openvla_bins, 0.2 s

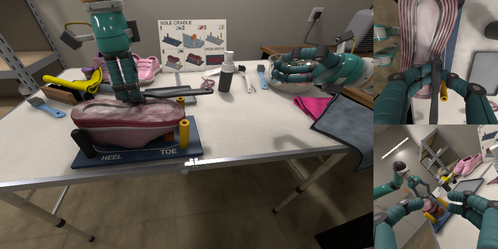R 204 -138 325, -96 -21 18, 19 -1 98, 37, tips 0 -28 130, 12 26 131, -12 26 131. L -116 -69 325, 9 76 64, -14 -63 76, 10, tips 0 15 145, 12 -12 146, -12 -12 146. Base. Head -6 41. Camera 294, 0 -75 -66

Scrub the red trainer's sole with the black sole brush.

128 128 128 128 128 128 75 128 128 128 128 128 128 128 128 128 108 133 123 128 128 128 0 128 128 128 128 128 128 128 128 128 128 128 128 128 128
